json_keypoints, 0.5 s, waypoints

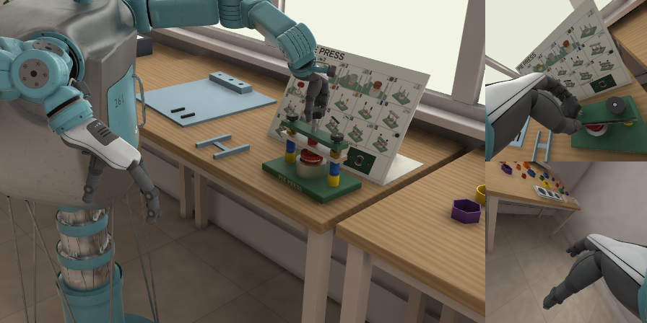R 270 -480 258, 0 0 -100, 96 -29 0, 96, tips 15 -12 123, 21 106 124, 4 106 125. L 571 124 190, 1 2 -100, -34 -94 -2, 54, tips 15 -12 125, 24 -81 126, 7 -81 125. Base. Camera 528 -1223 710, -9 89 -44, 99 10 1
{"right": {"points": [270.7, -479.7, 377.6, 214.9, -462.8, 257.7, 325.8, -496.9, 257.4], "thumb": [15.0, -12.0, 123.1], "index": [21.2, 105.6, 124.2], "middle": [4.0, 106.3, 125.3]}, "left": {"points": [569.6, 122.0, 309.7, 558.1, 89.5, 189.0, 583.7, 159.2, 190.6], "thumb": [14.7, -11.9, 124.5], "index": [24.2, -81.1, 125.6], "middle": [6.8, -81.3, 125.0]}, "base": [0.0, 0.0, 0.000]}

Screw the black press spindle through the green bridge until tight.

{"right": {"points": [270.8, -478.9, 378.0, 215.0, -461.9, 258.2, 325.9, -496.0, 257.9]}, "left": {"points": [569.9, 123.0, 309.7, 559.6, 93.8, 189.0, 582.7, 156.7, 190.5], "thumb": [14.7, -16.9, 124.5], "index": [24.2, -76.1, 125.6], "middle": [6.8, -76.3, 125.0]}, "base": [0.0, 0.1, 0.000]}
